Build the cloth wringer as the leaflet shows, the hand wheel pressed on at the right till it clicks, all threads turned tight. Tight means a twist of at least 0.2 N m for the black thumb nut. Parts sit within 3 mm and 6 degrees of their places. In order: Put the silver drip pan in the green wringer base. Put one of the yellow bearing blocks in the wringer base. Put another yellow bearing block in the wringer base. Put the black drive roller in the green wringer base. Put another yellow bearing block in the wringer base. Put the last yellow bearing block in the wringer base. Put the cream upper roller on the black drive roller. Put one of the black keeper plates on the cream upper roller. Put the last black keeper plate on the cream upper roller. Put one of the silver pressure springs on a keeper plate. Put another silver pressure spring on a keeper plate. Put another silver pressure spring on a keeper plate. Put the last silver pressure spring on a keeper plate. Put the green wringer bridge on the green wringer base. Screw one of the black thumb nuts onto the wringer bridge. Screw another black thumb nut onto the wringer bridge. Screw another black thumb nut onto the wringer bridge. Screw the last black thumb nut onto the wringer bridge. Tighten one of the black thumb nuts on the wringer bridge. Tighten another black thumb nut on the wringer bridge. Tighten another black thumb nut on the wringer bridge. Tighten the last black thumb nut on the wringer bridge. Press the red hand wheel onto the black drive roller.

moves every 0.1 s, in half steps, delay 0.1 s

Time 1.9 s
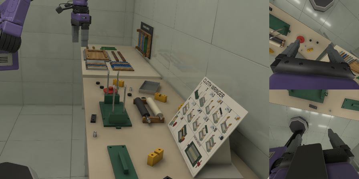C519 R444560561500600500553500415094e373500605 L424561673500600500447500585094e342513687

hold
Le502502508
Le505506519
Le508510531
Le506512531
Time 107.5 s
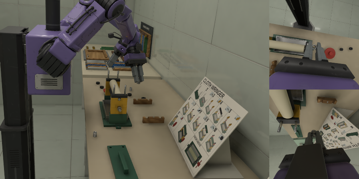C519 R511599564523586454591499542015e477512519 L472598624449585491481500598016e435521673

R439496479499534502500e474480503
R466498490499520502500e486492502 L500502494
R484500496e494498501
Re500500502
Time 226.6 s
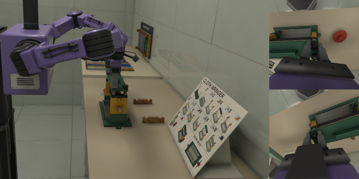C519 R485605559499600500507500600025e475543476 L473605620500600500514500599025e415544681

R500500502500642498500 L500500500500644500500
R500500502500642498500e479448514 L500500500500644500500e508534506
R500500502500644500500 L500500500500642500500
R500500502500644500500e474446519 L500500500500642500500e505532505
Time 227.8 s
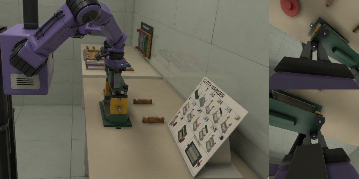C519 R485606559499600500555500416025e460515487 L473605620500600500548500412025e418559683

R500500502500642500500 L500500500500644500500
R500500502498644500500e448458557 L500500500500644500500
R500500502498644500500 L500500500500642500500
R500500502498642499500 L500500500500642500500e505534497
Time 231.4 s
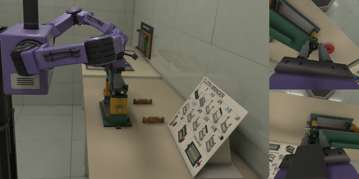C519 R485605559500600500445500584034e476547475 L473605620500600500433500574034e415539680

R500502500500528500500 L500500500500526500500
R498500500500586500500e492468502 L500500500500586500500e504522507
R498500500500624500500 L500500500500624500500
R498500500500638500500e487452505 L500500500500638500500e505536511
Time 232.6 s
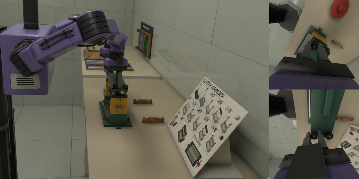C519 R485606558500600500595500532025e470530479 L473605620500600500588500547024e417550682

R500500502500642500500 L500500500500644500500
R500500502500644500500e467448531 L500500500500644498500
R500500502500644500500 L500500500500644498500e505534503
R500500502500644500500 L500500500500642498500
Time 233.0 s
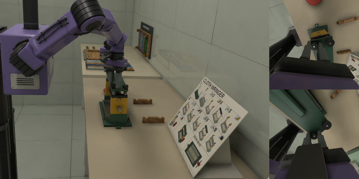C519 R485606558500600500592500461025e464521483 L473606620500600500597500477024e418555683

R500500502500642500500 L500500500500642498500
R500500502500644500500e453448549 L500500500500642498500e504530501
R500500502500644500500 L500500500500644500500
R502500501500644500500 L500500500500644500500
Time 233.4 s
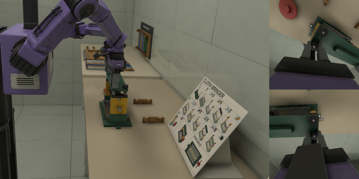C519 R485606559500600500523500403025e457511490 L473606620500600500540500408024e418560683

R502500501500642500500e447462557 L500500500500644500500e504532499
R502500501500642500500 L500500500500642500500
R502500501498642499500 L500500500500642500500
R502500500498636499500e446474563 L500500500500634500500e505534497
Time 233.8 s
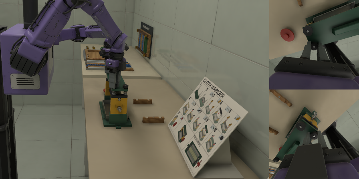C519 R485606559499600501444500417025e448505499 L473606620500600500459500409024e419565683

R502500500498598499500 L500500500500596500500
L500500500500554500500
hold
hold
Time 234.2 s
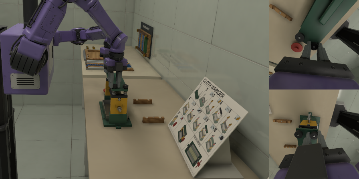C519 R485606559500600500410500457025e441501507 L473606620500600500419500442024e420569682

hold
hold
R500500500500454500510 L500500500500454500510
R500500500500408500509 L500500500500406500500
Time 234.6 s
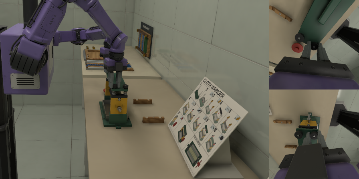C519 R485606559500600500410500457028e441501507 L473606620500600500418500442030e420569682

R500500500500372500500e552524443 L500500500500372500500e493470504
R500500500500362500500 L500498498500360500500
R501500498500360500500e558538438 L500498498500358500500e494474501
R500500500500360500500 L500498500500358500500
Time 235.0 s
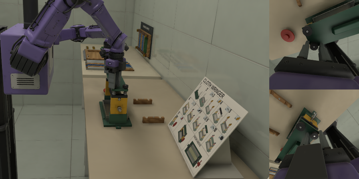C519 R485606559500600500459500409034e448504500 L473606620500600500476500403034e419565683

R500500500500360500500e556546444 L500500500500358500500
R500500500500358500500 L500500500500358498500
R502500500500358500500 L500500500500356500500e496472499
R500500500500360500500 L500500500500356500500
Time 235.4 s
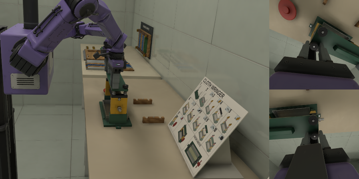C519 R485606559500600500539500408034e457511490 L473606620501600500555500416034e418560683

R500500500500360500500e543558460 L500498500500358500500
R500500500500360500500 L500498500500358500500
R500500500500360500500 L500500500500358500500e497476497
R500500500500360500500 L500500500500358500500
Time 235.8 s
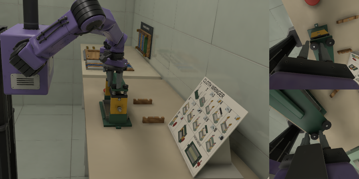C519 R485606559500600500594500466034e464521484 L473606620500600500599500484034e418555683

R500500500500360500500e533558475 L500500500500358500500
R500500500500360500500 L500500500498356500500
R500500500500360500500 L500500500498356500500e495474495
R500500500500360500500 L500500500500356500500
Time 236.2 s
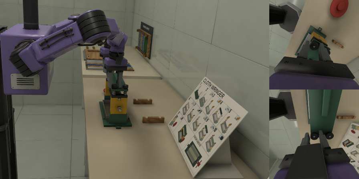C519 R485606559500600500589500545034e470530479 L473606620500600500578500562034e417550682

R500500500500358500500e523556484 L500498500500358500500e495474495
R500500500500358500500 L498498500500358500500
R500500498500360502500e520556489 L498498500500358500500
R500502500500360500500 L500500500500358500500e496468491
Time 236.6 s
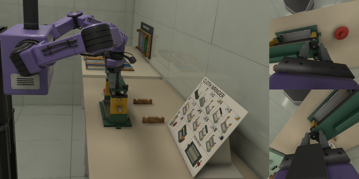C519 R485606559500600500527500596034e473539477 L473606620500600500507500600034e416545681

R500502500500360500500 L500500500500358500500
R500500500500366500500e513550495 L500500500500364500500e494470491
R500500500500404500500 L500500500500404500500
R500500500500456500482 L500500500500454500482
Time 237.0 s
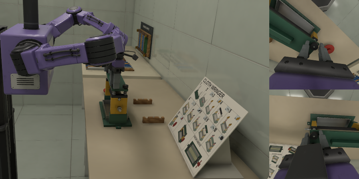C519 R485606559500600500451500587034e476547476 L473606620500600500433500574034e415539679

R500500500500528500500 L500500500500528500500
R500500500500586500500e492470500 L500498500500586500500e502522510
R498500500500624500500 L500500500500624500500
R498500500500638500500e486452503 L500500500500638500500
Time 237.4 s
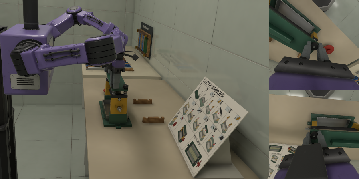C519 R485606559500600499466501594026e476548476 L473606620500600501446500584026e415539679

R498500500500642500500 L500498500500642500500e505536511
R498500500500644500500 L500498500500642500500
R499500502500644500500 L500498500500642500500
R499500502500644500500e479446514 L500498500500644500500e506532507
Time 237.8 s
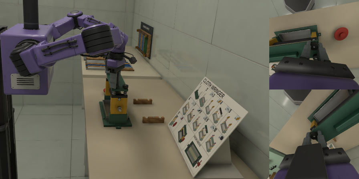C519 R485606559500600500545501589026e474539477 L473606620500600500524500597026e416545681

R499500502500642500500 L500498500500644500500
R499500502500642498500e475448517 L500498500500644500500
R499500502500644498500 L500498500500642500500
R500500502500644500500e469444524 L500498500500642500500e507530502
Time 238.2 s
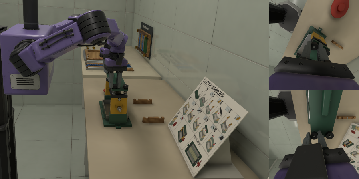C519 R485606559500600500596501527026e470530479 L473606620500600500588500547026e417550682

R500500502500644500500 L500498500500642500500
R500500502500642500500e465444532 L500498500500644500500
R500500502500644500500 L500500500500644500500
R500500502500644500500e460448539 L500500500500642500500e506530500
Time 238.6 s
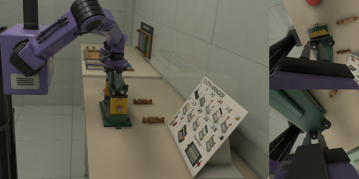C519 R485606559499600500585501447026e464520483 L473606620500600500594500467026e417555683

R500500502498644500500 L500498500500642500500
R500500502498642500500e454452547 L500498500500642500500e506532500
R500500502498642500500 L500498500500644500500
R502500501498642499500e448456555 L500498500502644500500
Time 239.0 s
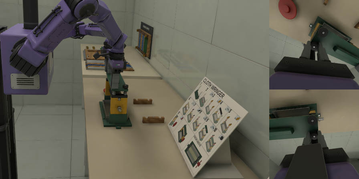C519 R485606559499600500518500402026e457512490 L473606620500600500539500408026e418560683

R502500501498644499500 L500498500500644500500
R502500501498644499500 L500498500500642500500e508532498
R502500501498644499500 L500498500500642500500
R502500500498636499500e446474563 L500498500500634500500
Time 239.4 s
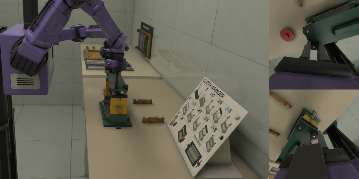C519 R485606559499600500439500421026e448505499 L473606620500600500458500409026e419565683

R502500500498596499500 L500498500500596498500
R502500500498552499500 L500498500500552498500
L500498500500520500500
hold
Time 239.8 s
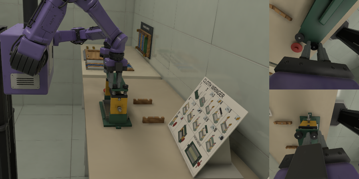C519 R485606559500600500408500462026e441501507 L473606620500600500419500442026e420569683

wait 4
R500500500500498500500
hold
hold
R500500500500452500510 L500496500500454500510e500492500
R500500500500406500508 L500496500500408500508
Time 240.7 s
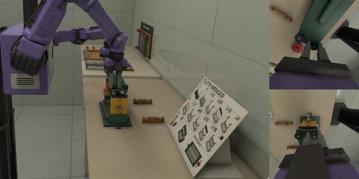C519 R485606559500600500407500463026e441501508 L473606620500600500418500443026e420569683

R500500500500372500500 L500498500500372500500
R502500500500360500500e557530440 L500500498500360500500e494470501
R502500500500358500500 L500500498500356500500
R500500500500358500500e561542439 L500500500500356500500
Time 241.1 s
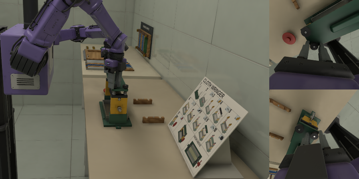C519 R485606559500600500446500416034e447504500 L473605620501600500465500406034e419565683

R500500500500358500500 L500500500500356500500e494470501
R500500500500358500500 L500500500500358500500
R502500500500358500500 L500500500500358500500e494476501
R500500500500358500500 L500500500498358500500
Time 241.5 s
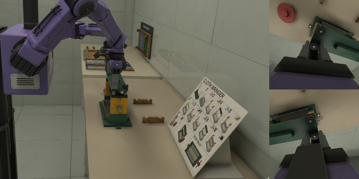C519 R485606559500600500525500403034e457512490 L473606620501600500547500412034e418560683

R500500500500358500500e543556460 L500500500498356500500
R500500500500358500500 L500500500498356500500
R500500498500358500500e539560465 L500498500500356500500e497472497
R500500500500358500500 L500498498500356500500
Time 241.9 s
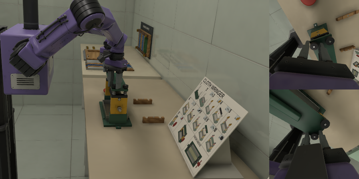C519 R485606559500600500589500454034e464521484 L473606620501600500597499475034e417555683

R500500500500358500500 L498500499500358502500
R500500500500358500500e529556478 L498500500498358500500e497472495
R500500500500358500500 L498500500498356500500
R500500500500358500500e527560483 L500498500500356500500e495474495
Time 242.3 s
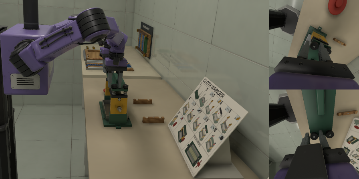C519 R485606559500600500594500534034e470530479 L473606620500600500584500555034e417550682

R500500500500358500500 L500500500500356500500
R500500498500358500500 L500500500500358500500e496472493
R500500500500358500500 L500500500500358500500
R500500500500358500500e516556492 L500498500498358500500e496468491
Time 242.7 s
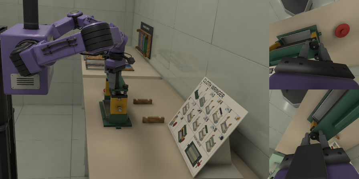C519 R485606559500600500538500592034e474539477 L473606620501600500516500599034e416545681

R500500500500358500500 L500498500498356500500
R500500500500366500500 L500498500498364500500e493470489
R500500500500404500500 L500500500500402500500
R500500500500456500482 L500500500500454500482
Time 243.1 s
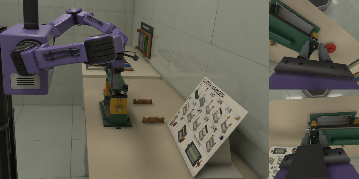C519 R485606559500600500459500591034e476548476 L473606620500600500438500579034e415539679

R500500500500528500500 L500500500500526500500
R498500500500586500500e494472501 L500500500500586500500e504524509
R498500500500622500500 L500500500500624500500
R498500500500638500500 L500500500500640500500e507540513
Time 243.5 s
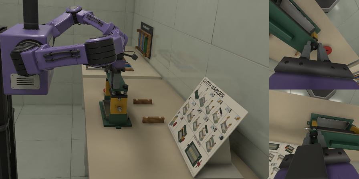C519 R485606559500600500458500591025e476548476 L473606620500600500437500577026e415539679

R498500500500642500500 L500500500500642500500
R498500500500644500500e483452506 L500500500500644500500
R499500502500644500500 L500500500500644500500
R499500502500644500500 L500500500500644500500e506532507
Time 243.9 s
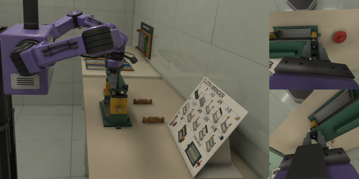C519 R485606559500600500536500593025e474539477 L473606620500600500512500599026e416545681

R499500502500642500500 L500500500500642500500
R499500502500642500500e475446517 L500500498500642500500
R499500502500644500500 L500500498500642500500e507530504
R500500502500644500500 L500500498500644500500
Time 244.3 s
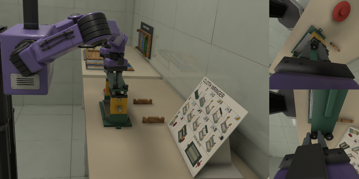C519 R485606559500600500593501537025e470530479 L473606620500600500582500558026e417550682

R500500502500644500500e468444529 L500500498500644500500
R500500502500644500500 L500500498500644500500
R500500502500644500500e462446537 L500500498500642500500e505532503
R500500502500644498500 L500500498500642500500
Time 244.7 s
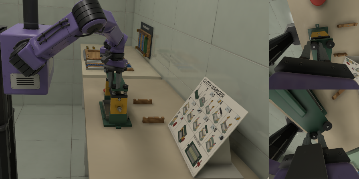C519 R485606559499600500590501456025e465521483 L473606620500600500598500478026e418554683

R500500502498642499500e456448544 L500500498500644500500
R500500502498642499500 L500500498500644500500
R500500502498644500500 L500500498500644500500e504530501
R502500501500644500500 L500500500500642500500
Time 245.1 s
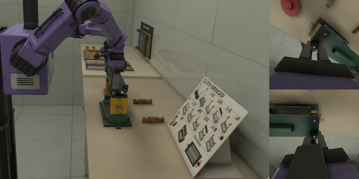C519 R485606559499600500528500404025e457512490 L473606620500600500550500413026e418559683

R502500501500644498500e447458559 L500500500500644500500e506536499
R502500501498644499500 L500500500500644500500
R502500501498644499500 L500500500500644500500
R502500500498638499500e446474563 L500500500500638500500e505532497
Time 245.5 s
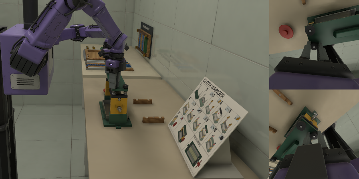C519 R485606559499600500448500414025e449505499 L473606620500600500470500404026e419565683

R500500500500600498500 L498500500500600500500
R500500500500556500500 L500500500500554500500
hold
R502500500
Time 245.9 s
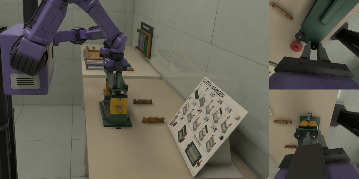C519 R485606559500600500408500460025e442502507 L473606620501600500420500439025e420569683

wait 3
L500500498500502500500
hold
hold
R504500499500522500500 L500500498500524500500
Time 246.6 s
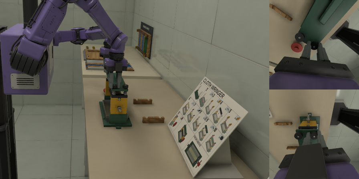C519 R485606559499600500407499463024e441502507 L473606620500600500419500441024e420569683

R504500499500540500500 L500500498500542500500
R502500500500540500500 L500500498500542500500
L500500498500528500500
hold
